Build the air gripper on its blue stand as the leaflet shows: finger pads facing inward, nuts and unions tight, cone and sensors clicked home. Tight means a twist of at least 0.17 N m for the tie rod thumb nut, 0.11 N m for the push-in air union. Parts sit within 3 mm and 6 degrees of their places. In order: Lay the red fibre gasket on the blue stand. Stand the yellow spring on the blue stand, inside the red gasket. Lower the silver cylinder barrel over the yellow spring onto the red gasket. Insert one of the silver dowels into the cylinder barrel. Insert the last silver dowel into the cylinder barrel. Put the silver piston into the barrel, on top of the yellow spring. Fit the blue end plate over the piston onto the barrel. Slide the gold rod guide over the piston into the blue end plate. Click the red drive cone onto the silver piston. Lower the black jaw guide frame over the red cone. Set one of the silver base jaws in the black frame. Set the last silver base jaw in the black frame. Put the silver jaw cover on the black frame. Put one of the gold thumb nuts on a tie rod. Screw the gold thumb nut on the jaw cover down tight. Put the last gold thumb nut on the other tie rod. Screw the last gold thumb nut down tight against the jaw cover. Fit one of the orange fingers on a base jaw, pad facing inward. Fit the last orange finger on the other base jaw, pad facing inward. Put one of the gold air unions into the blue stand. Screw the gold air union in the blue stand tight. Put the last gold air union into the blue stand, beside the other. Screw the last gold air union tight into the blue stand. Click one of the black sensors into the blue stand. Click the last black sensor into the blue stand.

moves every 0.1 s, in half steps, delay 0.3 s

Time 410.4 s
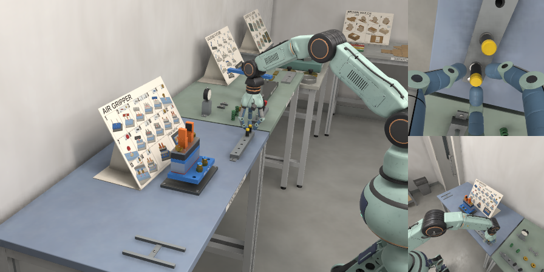C524 R556679678499600500416500554027t500479647i518511647m482511647e610581620

Rt500505500i495497500m505497500
Rt500505500i495497500m505497500
Rt500504498i494496497m505497497
Rt500512493i484491489m515491490
Rt500519488i475486481m524486482
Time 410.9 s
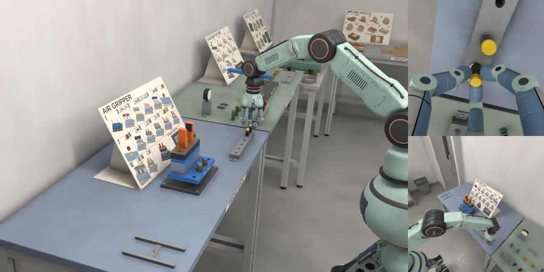C524 R556679678499600500416500554013t500486647i512507648m487507647e610581620

Rt500521487i474485479m526486480
Rt500520488i475485480m526486481
hold
hold
R500486500
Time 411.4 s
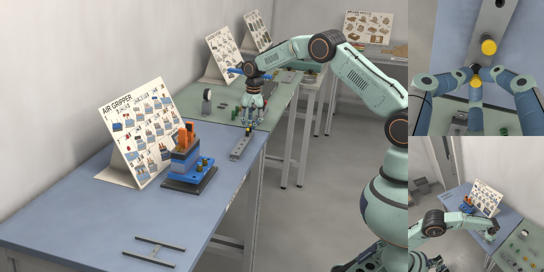C524 R556679678499600500416500554008t500488646i510506646m489506646e610581620

R500474500
R500468498
R496464494
R486450477
R475440454
R463444428
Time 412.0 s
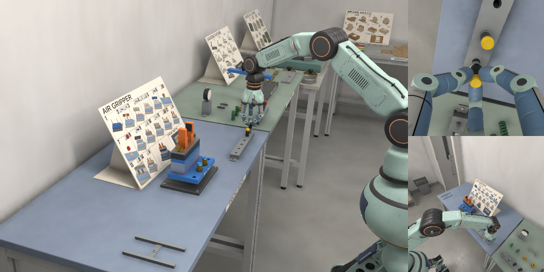C524 R556674677499600500416500554008t500488646i510506646m489506646e611579619

R456460413
R452472405
R449482401
R451486401
R451488401
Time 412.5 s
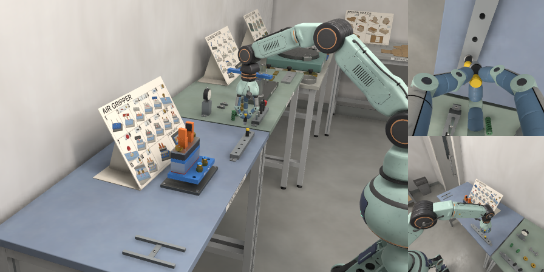C524 R548661660499600500416499554008t500488646i510506646m489506646e611570610

R451490403
R449488403
R449486403
R449488401
R451488401
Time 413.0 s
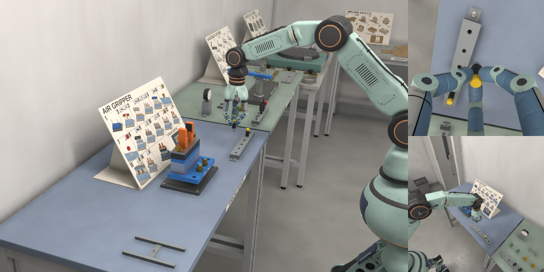C524 R534657633499600500416499554008t500488646i510506646m489506646e607565597

R451488403
R449488401
R449490401
R451490403
R451490403
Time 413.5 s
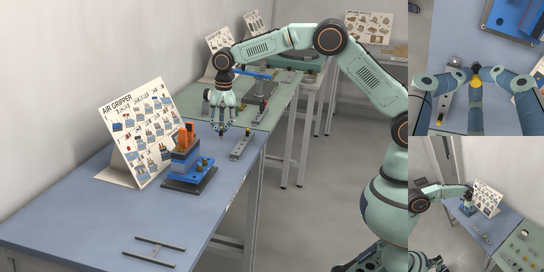C524 R520654607499600500416500554008t500488646i510506646m489506646e601566586

R451492403500500502500i475485481m526487481
R451500401
R454520407
R458542417
R470558444
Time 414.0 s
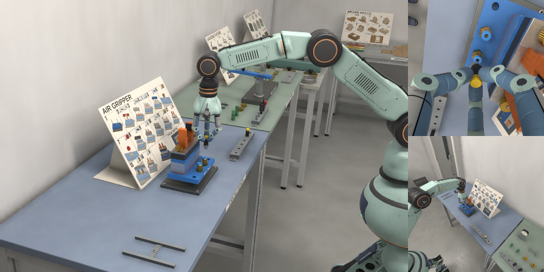C524 R507651580499600500416499554008t500488646i510506646m489506646e593572574

R484560471498500502500
R493546488
R500528498
R500514500
hold
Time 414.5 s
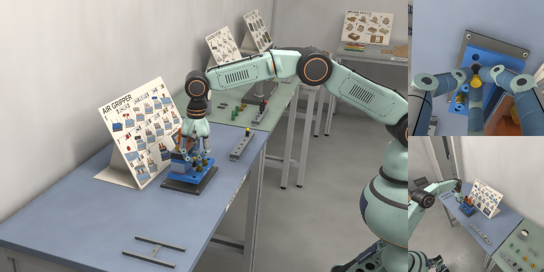C524 R499664564499600499416499554008t500488646i510506646m489506646e585584566

R500502500
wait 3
R500502502
R502508502502500500500
R502510502
R500508500
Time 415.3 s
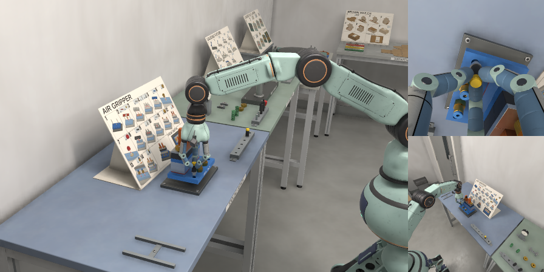C524 R499666563498600499416499554008t500488646i510506646m489506646e584585566

R500506500
R500508500
R500510500
R500510500
R500508500
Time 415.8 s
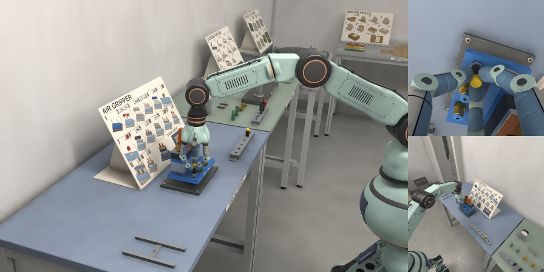C524 R499668564498600500416499554008t500488646i510506646m489506646e584586566

hold
hold
hold
R500504500
R500508500
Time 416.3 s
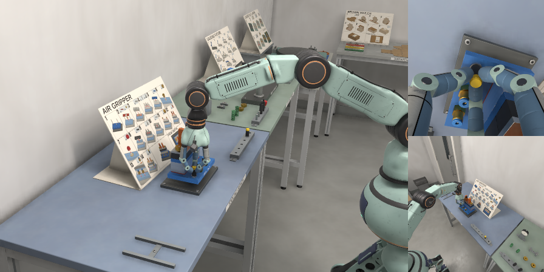C524 R499670564498600500416498554008t500488646i510506646m489506646e584586566

R500510500
R500514500
R500518500
R500520500
hold
hold
